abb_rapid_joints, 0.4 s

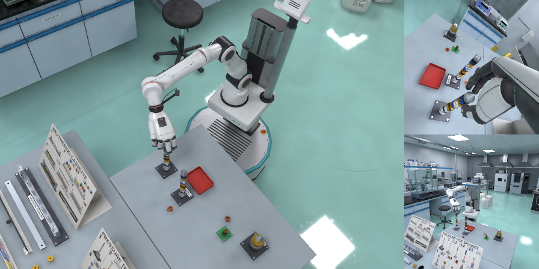R joints 12 23 71 10 89 -105, 687 0 260, 2 -1 -100, 50 87 0, 39, tips 21 36 177, 34 97 178, 9 96 177, -14 57 94, -30 56 85. Torso joints 374. Base. Camera 1403 615 1805, -47 -28 -84, -61 79 8
MoveAbsJ [12.1,23.0,71.3,9.6,89.3,-105.1], vmax, fine, tool0;
g_MoveTo 39.2;
Set_thumb [21.3,36.0,176.9];
Set_index [33.9,96.6,178.0];
Set_middle [8.6,96.4,177.4];
Set_ring [-13.8,57.1,94.1];
Set_little [-30.4,55.6,84.6];
Set_torso [373.8];
Set_base [0.0,0.0,0.0];

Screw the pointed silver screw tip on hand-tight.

MoveAbsJ [12.1,35.3,53.1,-1.5,116.2,-132.5], vmax, fine, tool0;
g_MoveTo 22.8;
Set_thumb [21.4,45.2,176.9];
Set_index [34.0,88.1,178.0];
Set_middle [8.6,87.7,178.3];
Set_ring [-13.7,56.7,93.8];
Set_little [-30.1,55.6,84.7];
